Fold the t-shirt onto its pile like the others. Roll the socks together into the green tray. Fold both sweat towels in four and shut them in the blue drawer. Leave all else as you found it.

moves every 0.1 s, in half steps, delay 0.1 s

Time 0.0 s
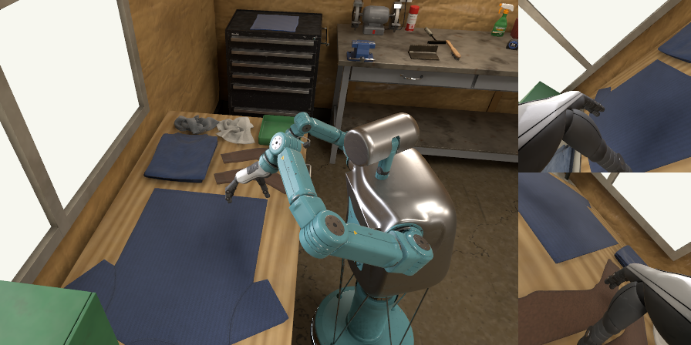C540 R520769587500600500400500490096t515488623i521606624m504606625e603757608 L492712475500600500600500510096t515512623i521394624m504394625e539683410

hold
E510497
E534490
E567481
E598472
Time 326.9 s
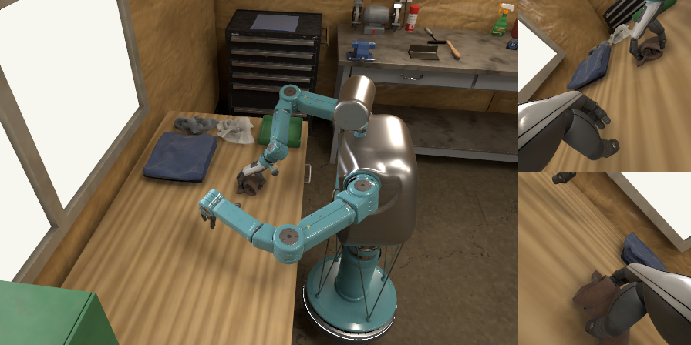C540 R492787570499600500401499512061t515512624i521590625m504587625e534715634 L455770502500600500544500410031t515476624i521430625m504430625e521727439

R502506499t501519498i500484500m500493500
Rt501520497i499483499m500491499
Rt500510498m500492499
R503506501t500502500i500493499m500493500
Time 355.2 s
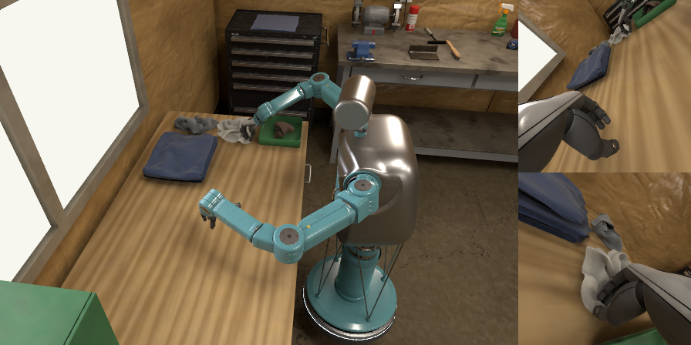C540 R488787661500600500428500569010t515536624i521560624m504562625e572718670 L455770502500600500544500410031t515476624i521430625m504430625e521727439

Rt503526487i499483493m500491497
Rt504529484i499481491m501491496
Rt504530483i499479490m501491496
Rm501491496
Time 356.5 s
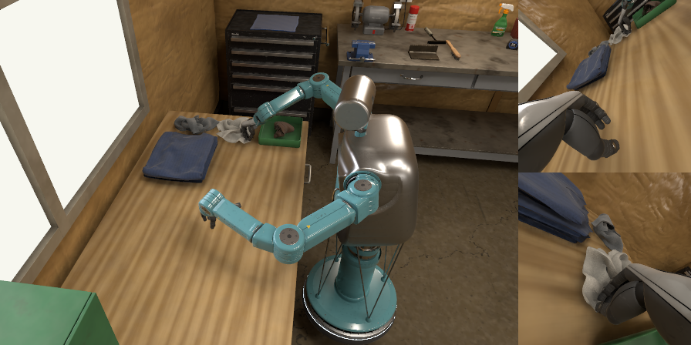C540 R488787660499600499428500569000t514542622i519558624m504557623e571718670 L455770502500600500544500410031t515476624i521430625m504430625e521727439

R500502500500500500500
R500502500t505532482i500477489
R501502502501500497500
R501492504
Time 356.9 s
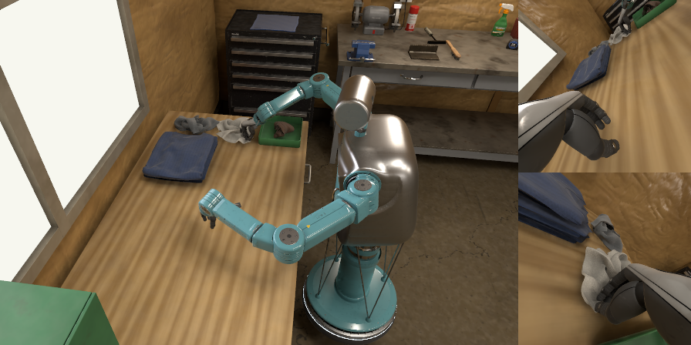C540 R488787661499600500428500569000t515541622i520557624m505556623e572718670 L455770502500600500544500410031t515476624i521430625m504430625e521727439

R499480504502500499500
R496464506503498501500
R493454504503498503500
R493446504503498503500
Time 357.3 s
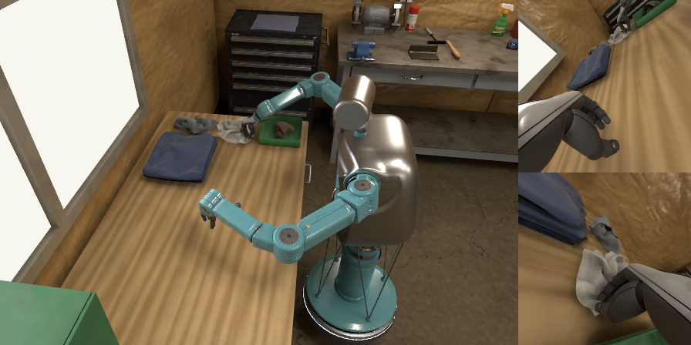C540 R487783661500600501428499569000t515541622i520557624m505556623e572716670 L455770502500600500544500410031t515476624i521430625m504430625e521727439

R491442505506496504500
R490436508506494506500
R488430508507492508500e511476502
R486424509508488512500
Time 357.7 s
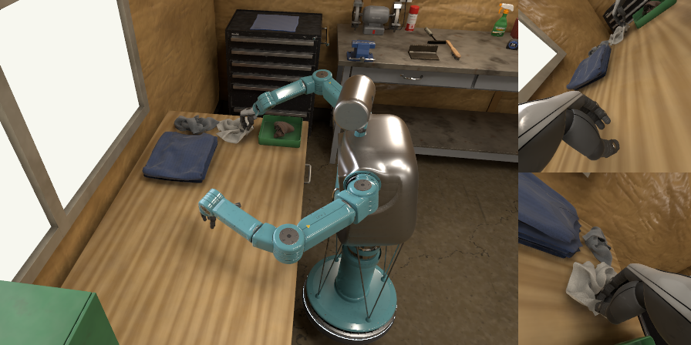C540 R485771663496600505426494567000t515542622i520557625m505556623e574714671 L455770502500600500544500410031t515476624i521430625m504430625e521727439

R484420510511486513500
R485422511511486513500
R487430511510488511500
R489448506508492510500t505532482
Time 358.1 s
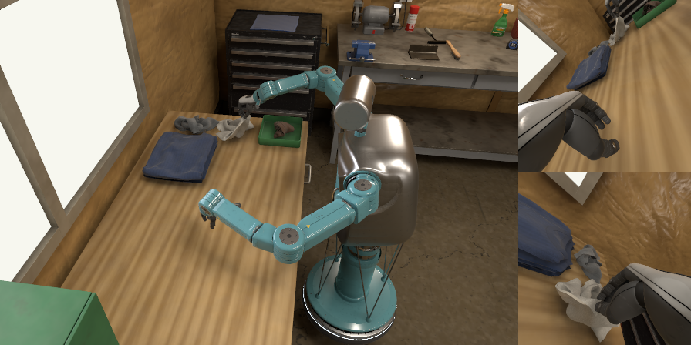C540 R482754665487599511421483559000t515542622i520558625m505556623e577710671 L455770502500600500544500410031t515476624i521430625m504430625e521727439

R492468503504494507500
R496484501
hold
hold
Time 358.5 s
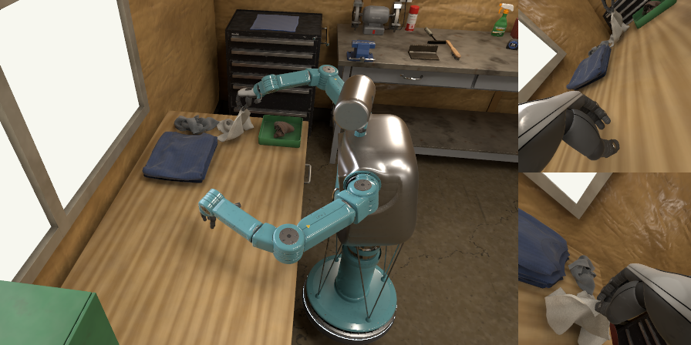C540 R480746666481597514419477554000t516542622i520558625m505556623e579709672 L455770502500600500544500410031t515476624i521430625m504430625e521727439

hold
hold
hold
hold
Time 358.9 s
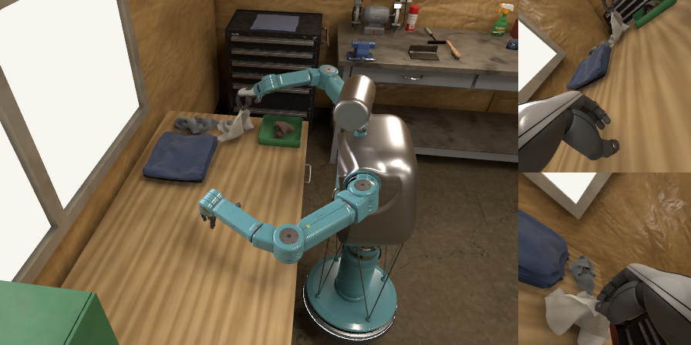C540 R480746666481597513419477554000t516542622i520558625m505556623e579709672 L455770502500600500544500410031t515476624i521430625m504430625e521727439

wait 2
R500490500501500502500
R500476500504498505500
R502454499504496507500
R502436499505494509500e513484502
